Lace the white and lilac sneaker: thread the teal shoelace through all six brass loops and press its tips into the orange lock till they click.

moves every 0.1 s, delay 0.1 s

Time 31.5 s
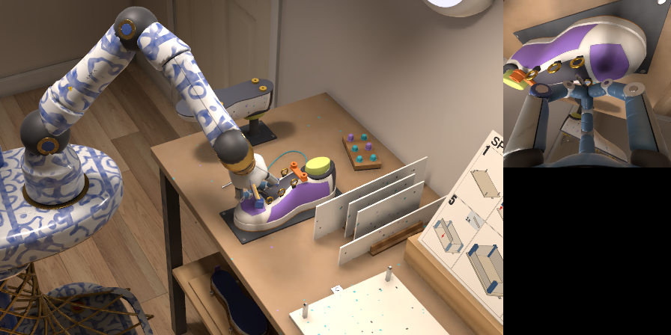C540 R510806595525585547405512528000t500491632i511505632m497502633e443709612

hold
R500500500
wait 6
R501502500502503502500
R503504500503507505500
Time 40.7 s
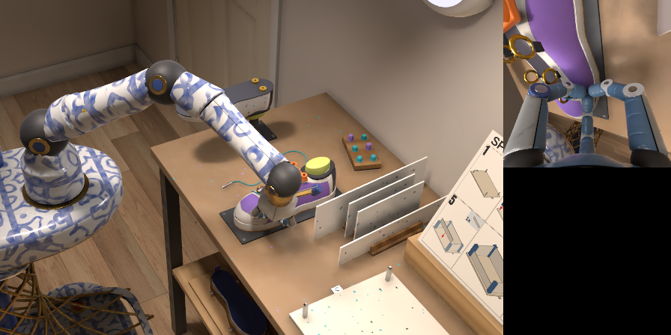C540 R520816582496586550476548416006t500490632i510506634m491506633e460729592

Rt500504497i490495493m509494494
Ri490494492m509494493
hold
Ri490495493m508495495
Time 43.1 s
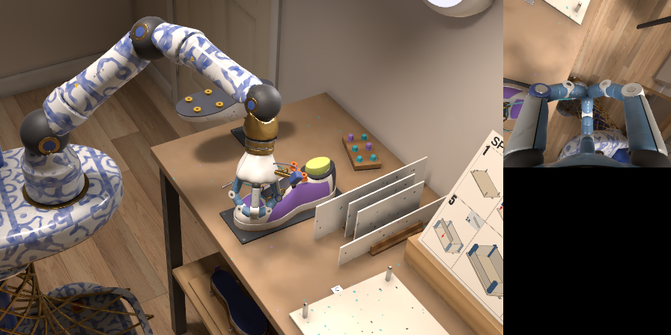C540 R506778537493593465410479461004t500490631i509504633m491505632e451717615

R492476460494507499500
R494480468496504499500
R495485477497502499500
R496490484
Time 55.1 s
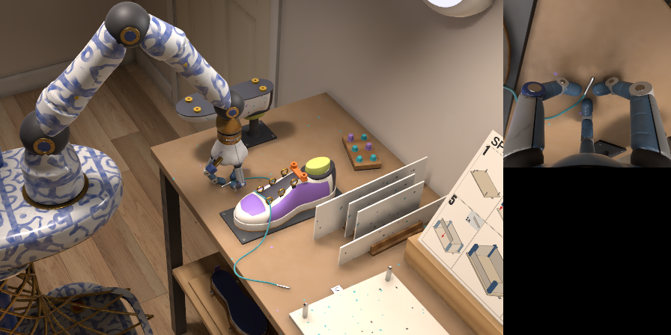C540 R492829623500600500447500585019t500483632i515508632m485509632e439705610

hold
Ri500503502
Rt500497502
Rm497501502
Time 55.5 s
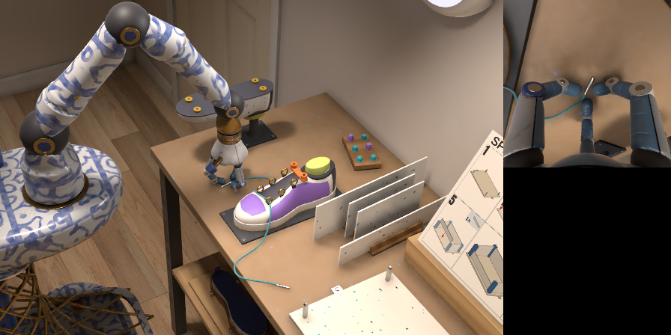C540 R492829623500600500447500585019t500483632i515508632m485509632e439705610

Ri501503503
hold
Rm497501503
Rt500497503
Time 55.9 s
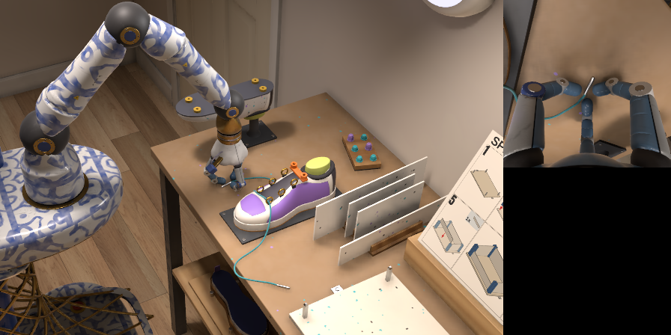C540 R492829623500600500447500585019t500482632i515509632m485509632e439705610

hold
Ri502503503
hold
hold
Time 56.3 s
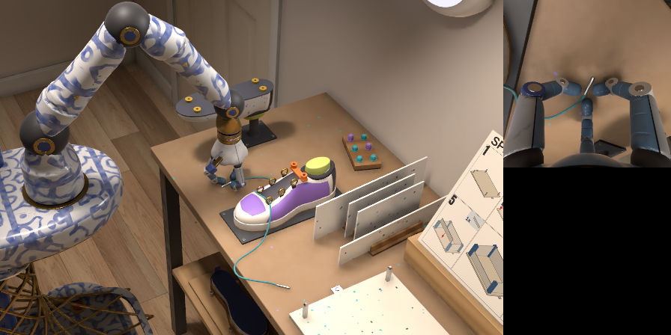C540 R492829623500600500447500585019t500482633i515509632m485509633e439705610

R500503500
Rt500502501i497499501m502498501
Rt500505500i496498500m504497500
Ri495497500m505497500
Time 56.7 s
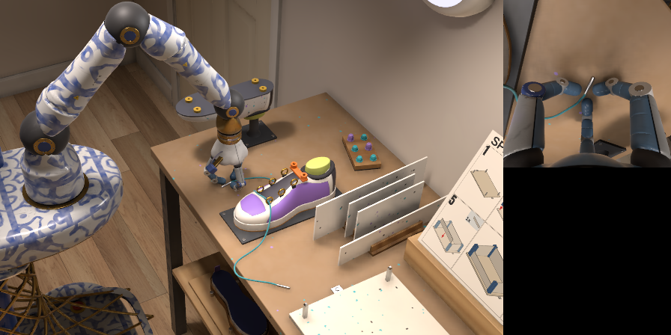C540 R492828623500600500447500585019t500482633i515509633m485509633e439705610

Rt500505500i496497500m505497500
Rt500504500i496497500m504498500
Rt500504500i496497500m504498500
Rt500499500i500500501m504498500
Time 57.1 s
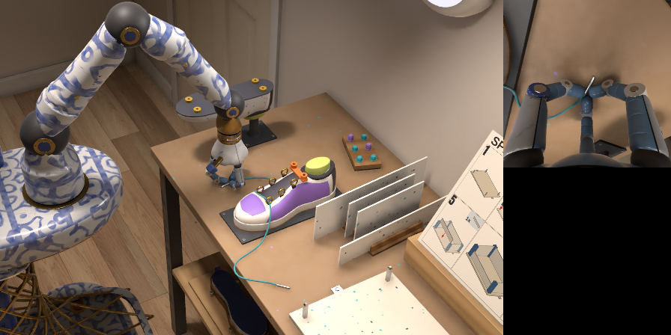C540 R492829623500600500447500585007t500489632i510506632m490505632e439705610

Rm504498500
Rm504498500
Rm504498500
Rm504498500
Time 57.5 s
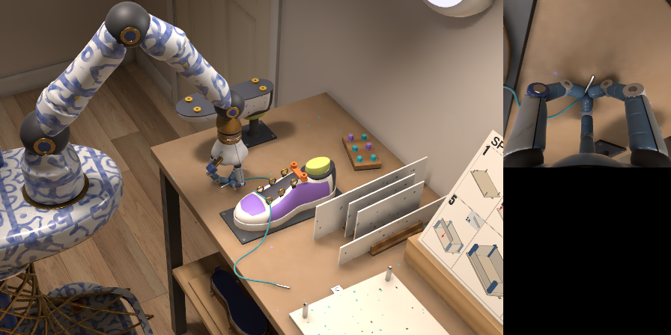C540 R492829623500600500447500585004t500488632i509505632m493504632e439705610

hold
Rm504498500
Rm504498501
hold
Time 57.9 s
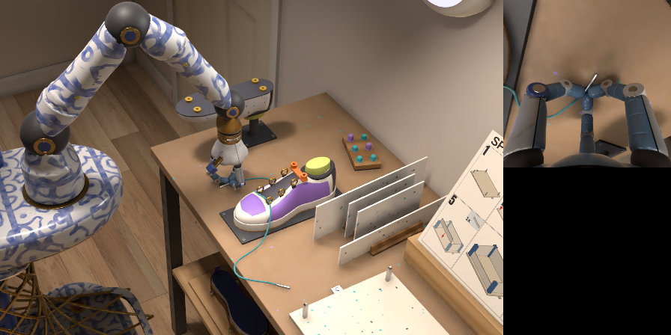C540 R492829623500600500447500585003t500488632i509505632m496503632e439705610

Rt500502499i496498498m503498498
R499498499t500505497i493497496m505497495
R499485499
R499471499t500506497i492496495m506496494
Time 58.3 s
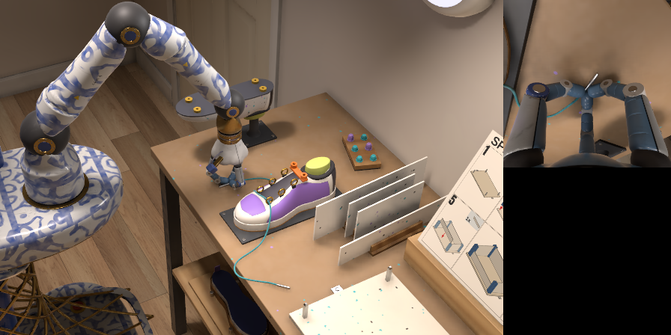C540 R492828623500600500447500585001t500488632i509505632m497502632e439705610

R499464499500499500500m507496494
R500468500t500506496i491495494m508495493
R500482500t500507496i490495493m509495492
hold
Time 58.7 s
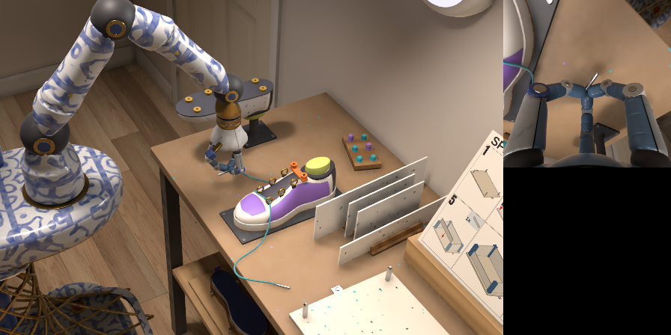C540 R492816623500600500447500585001t500489632i509505632m497502632e432700608

R500500500t500499500i497499500m503498500
Ri496498500m500500501
Ri495498500
Ri494498499m500500499
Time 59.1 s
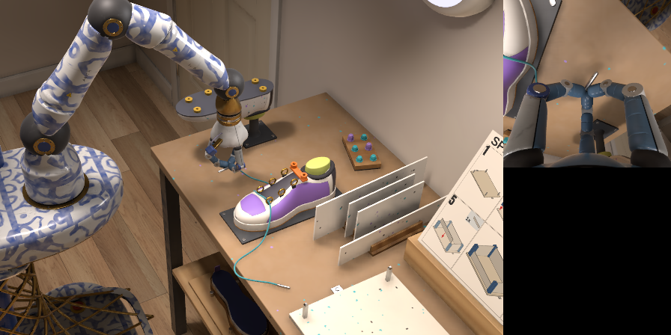C540 R492814623500600500447500585001t500488632i509504633m497501634e431699608

Ri494497499
Ri494497498
Ri493497498
Rt500503499i494497496m506499496
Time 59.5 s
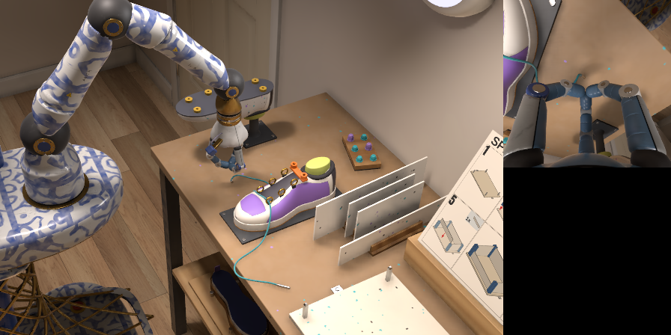C540 R492814623500600500447500585001t500487632i506503635m494501634e431699608

Rt500506497i490495492m511496492
Rt500509494i487493487m515494487
R499497498500504500500t500507495i488494488m514495489
R496491494500513500500t500503499i494497495m507499495
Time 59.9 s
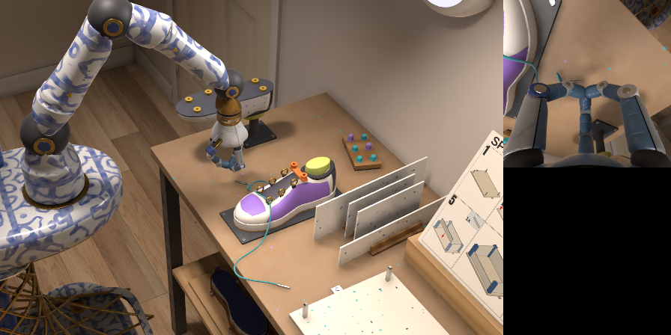C540 R492814623500600500447500585000t500490632i505502634m494500633e431699608

R496490494500514500500t500501500i497499497m504500498
Rt500501500
Rt500500499i497499497m503500498
Ri497498497
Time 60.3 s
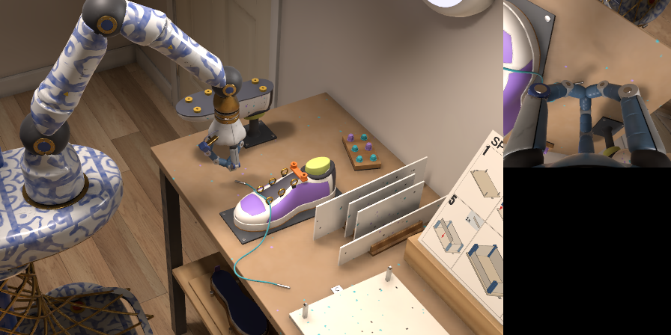C540 R491811621500600500459500591000t500489632i506502634m494501633e429698608

Rm503499497
Rt500501500
hold
hold
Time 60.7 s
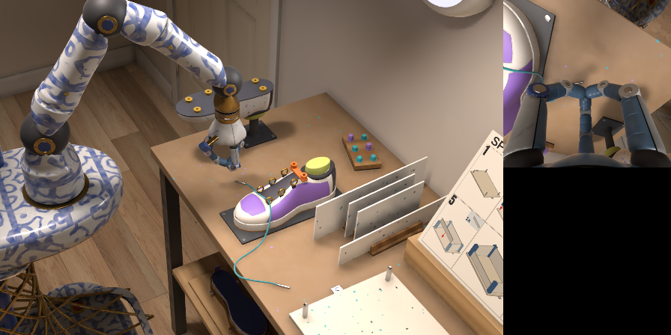C540 R491811621500600500459500591000t500489631i506502633m494501633e429698608

hold
hold
hold
hold
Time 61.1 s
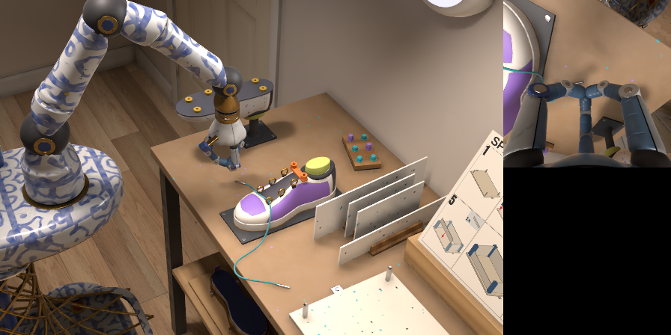C540 R491811621500600500459500591000t500489632i506502633m494501633e429698608

Rm503500498
Ri498498498
hold
hold
